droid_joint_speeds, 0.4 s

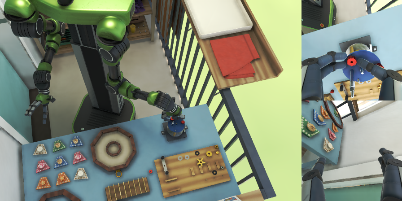R joints -10 -45 138 7 -49 12, 391 -169 153, 99 7 -15, 16 -26 95, 126, tips 0 -75 146, 12 74 147, -12 74 147. L joints 72 -9 128 -18 -83 -156, 160 573 102, 0 0 -100, -17 99 0, 22, tips 0 20 130, 12 -19 131, -12 -19 131. Torso joints 683. Base. Camera 851 584 1674, -44 -9 -89, -27 96 3

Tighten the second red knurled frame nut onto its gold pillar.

[0.00, 0.00, 0.00, 0.00, 0.00, 0.00, 0.00, 0.000, 0.000, 0.000, 0.000, 0.000, 0.000, 0.000, 0.000, 0.000, -0.12, 0.11, -0.10, -0.45, -0.37, 0.69, 0.83, 0.000, 0.000, 0.000, 0.000, 0.000, 0.000, 0.000, 0.000, 0.000, 0.000, 0.000, 0.000, 0.000]
